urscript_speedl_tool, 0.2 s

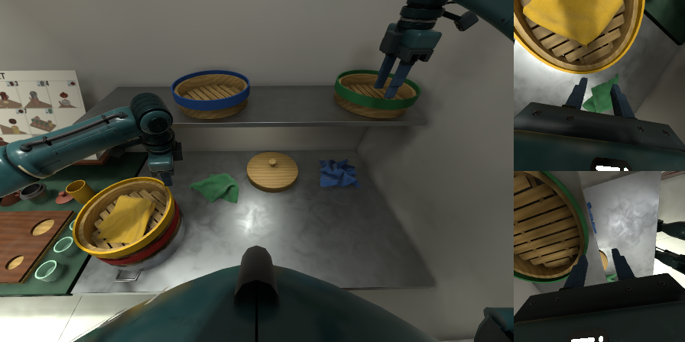R 316 192 473, 0 100 0, 1 0 -100, 45. L -249 388 363, -22 97 14, -25 -19 95, 43. Base. Head 0 46. Camera 612, 0 72 70, 100 0 0

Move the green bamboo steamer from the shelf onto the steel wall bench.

speedl(in_tool([0.000, 0.000, 0.000, 0.00, 0.00, 0.00]), a=5) # right
rq_move(151) # right
speedl(in_tool([0.000, 0.000, 0.000, 0.00, 0.00, 0.00]), a=5) # left
rq_move(154) # left
set_base([0.000, 0.000, 0.00])
set_head([0.00, 0.00])
